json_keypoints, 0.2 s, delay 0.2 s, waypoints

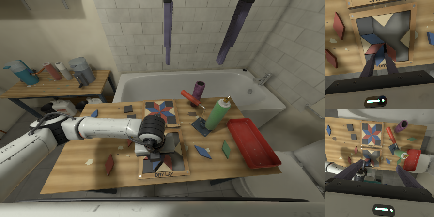R 432 -84 430, 0 0 -100, 0 -100 0, 128. L 288 26 53, 0 0 -100, 8 -100 0, 36. Base. Head 0 50. Camera 147 0 564, 64 0 -77, 0 -100 0
{"right": {"points": [432.3, -84.1, 549.6, 432.3, -10.3, 429.5, 432.2, -158.3, 429.7]}, "left": {"points": [287.6, 26.0, 172.7, 289.8, -1.7, 52.6, 285.3, 54.5, 52.8]}, "base": [0.0, 0.0, 0.000], "head": [-0.002, 0.872]}

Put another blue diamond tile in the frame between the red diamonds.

{"right": {"points": [432.9, -83.6, 550.2, 432.9, -9.7, 430.2, 432.9, -157.7, 430.2]}, "left": {"points": [287.6, 17.1, 166.7, 289.3, -9.2, 46.9, 285.7, 42.1, 46.6]}, "base": [-0.6, 0.0, 0.000], "head": [-0.001, 0.870]}
